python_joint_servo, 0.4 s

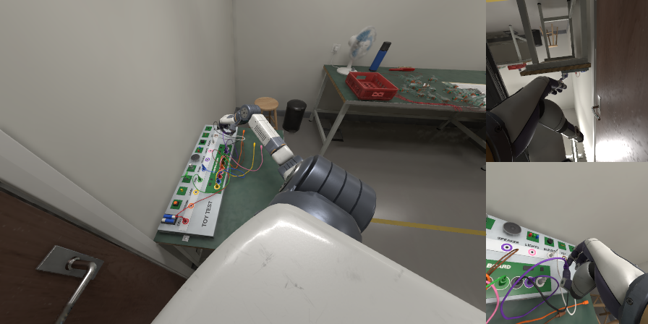R joints 13 42 20 78 54 -60 -29, 568 -580 880, 21 -3 -98, 98 4 21, 1, tips 16 34 106, 18 56 109, 7 45 63, -10 43 56, -22 42 51. L joints -41 13 11 53 144 -107 56, 92 278 735, 68 -20 70, -24 85 47, 96, tips 15 12 123, 21 -106 124, 4 -106 125, -13 -107 122, -28 -104 102. Torso joints 721. Base. Head -55 48. Camera 95 -64 1430, 38 -54 -75, -82 -57 0
right.servo_j([0.225, 0.727, 0.344, 1.353, 0.944, -1.053, -0.513])
right.gripper.move(0.001)
right.move_thumb(0.016, 0.034, 0.106)
right.move_index(0.018, 0.056, 0.109)
right.move_middle(0.007, 0.045, 0.063)
right.move_ring(-0.010, 0.043, 0.056)
right.move_little(-0.022, 0.042, 0.051)
left.servo_j([-0.714, 0.225, 0.197, 0.929, 2.515, -1.862, 0.984])
left.gripper.move(0.096)
left.move_thumb(0.015, 0.012, 0.123)
left.move_index(0.021, -0.106, 0.124)
left.move_middle(0.004, -0.106, 0.125)
left.move_ring(-0.013, -0.107, 0.122)
left.move_little(-0.028, -0.104, 0.102)
torso.move(0.721)
base.move(0.000, 0.000, 0.000)
head.move(-0.961, 0.844)

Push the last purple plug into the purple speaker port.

right.servo_j([0.279, 0.527, 0.343, 1.377, 0.895, -1.156, -0.057])
right.gripper.move(0.000)
right.move_thumb(0.017, 0.038, 0.104)
right.move_index(0.019, 0.051, 0.106)
right.move_middle(0.007, 0.044, 0.063)
left.servo_j([-0.716, 0.225, 0.197, 0.933, 2.515, -1.860, 0.985])
head.move(-0.958, 0.843)
